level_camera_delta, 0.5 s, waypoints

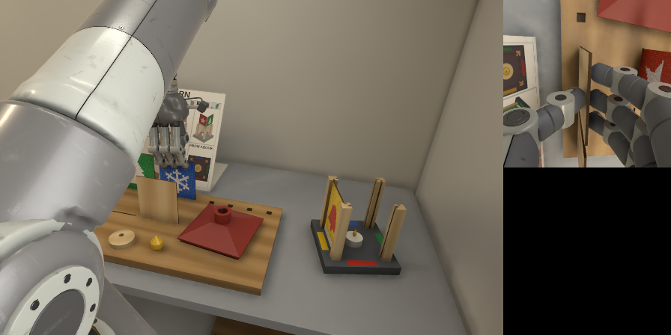R -180 399 789, 11 98 -14, -24 -11 -96, 0, tips 0 -13 177, 30 11 178, 0 10 179, -30 10 179. Camera 537, 2 46 89, 100 -5 0

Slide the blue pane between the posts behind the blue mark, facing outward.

R506473499t500525487i500488495m500486494r500486494
